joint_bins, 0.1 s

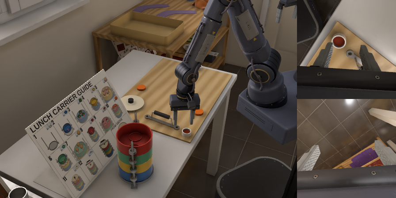R joints -12 9 -20 102 -18 67 0, 403 -306 279, 0 0 -100, 0 100 0, 110. L joints 33 16 -45 124 14 25 -110, 148 495 89, 0 0 -100, 41 91 0, 54. Torso joints 505. Base. Camera -680 1099 918, 72 -39 -58, -48 -88 -1

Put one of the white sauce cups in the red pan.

128 128 128 128 128 128 128 255 135 133 137 131 137 119 121 125 128 128 128 128
